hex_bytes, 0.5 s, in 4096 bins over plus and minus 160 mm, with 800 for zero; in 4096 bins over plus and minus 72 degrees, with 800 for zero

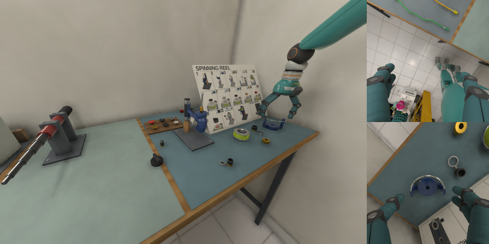R 411 203 501, -2 100 1, -98 -3 18, 96, tips 0 -57 146, 12 56 146, -12 56 146. L -369 -66 -211, 0 100 1, 62 0 78, 126, tips 0 75 145, 12 -74 147, -12 -74 147. Base. Head -46 26. Camera 272, 0 43 90, 100 0 0

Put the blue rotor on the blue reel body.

7FC7EB9128008008003CE800800800800800800800800800800800800800800800000800800800800800800800800800800800800800800
